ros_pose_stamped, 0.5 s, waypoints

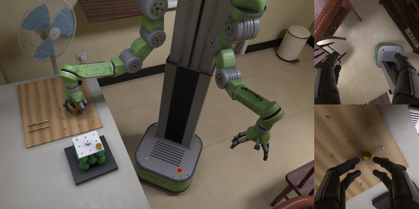R 389 -457 881, 0 0 -100, -17 98 0, 29, tips 18 -23 147, 18 22 146, -18 23 147, -18 -23 146. L 334 411 987, 0 0 -100, 0 -100 0, 126, tips 18 74 147, 18 -74 147, -18 -74 147, -18 74 147. Base. Camera 1144 196 1993, -65 -19 -74, -37 93 8
right_pose: {position: {x: 0.3885, y: -0.4574, z: 0.8814}, orientation: {x: 0.087, y: -0.996, z: -0.002, w: 0.001}}
right_gripper: {position: 0.0290}
right_thumb: {thumb_x: 0.0183, thumb_y: -0.0226, thumb_z: 0.1468}
right_index: {index_x: 0.0184, index_y: 0.0224, index_z: 0.1465}
right_middle: {middle_x: -0.0184, middle_y: 0.0230, middle_z: 0.1467}
right_ring: {ring_x: -0.0184, ring_y: -0.0226, ring_z: 0.1464}
left_pose: {position: {x: 0.3337, y: 0.4107, z: 0.9871}, orientation: {x: -1.000, y: 0.000, z: 0.001, w: 0.001}}
left_gripper: {position: 0.1261}
left_thumb: {thumb_x: 0.0184, thumb_y: 0.0740, thumb_z: 0.1466}
left_index: {index_x: 0.0184, index_y: -0.0741, index_z: 0.1465}
left_middle: {middle_x: -0.0184, middle_y: -0.0741, middle_z: 0.1465}
left_ring: {ring_x: -0.0184, ring_y: 0.0741, ring_z: 0.1465}
base: {forward: 0.0000, left: 0.0000, turn_left: 0.000}

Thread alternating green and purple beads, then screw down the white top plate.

right_pose: {position: {x: 0.3890, y: -0.4564, z: 0.8459}, orientation: {x: 0.075, y: -0.997, z: -0.002, w: 0.001}}
right_gripper: {position: 0.0116}
right_thumb: {thumb_x: 0.0183, thumb_y: -0.0116, thumb_z: 0.1468}
right_index: {index_x: 0.0184, index_y: 0.0124, index_z: 0.1465}
right_middle: {middle_x: -0.0184, middle_y: 0.0120, middle_z: 0.1467}
right_ring: {ring_x: -0.0184, ring_y: -0.0116, ring_z: 0.1464}
left_pose: {position: {x: 0.3336, y: 0.4105, z: 0.9873}, orientation: {x: -1.000, y: 0.000, z: 0.001, w: 0.000}}
base: {forward: 0.0000, left: -0.0004, turn_left: 0.000}
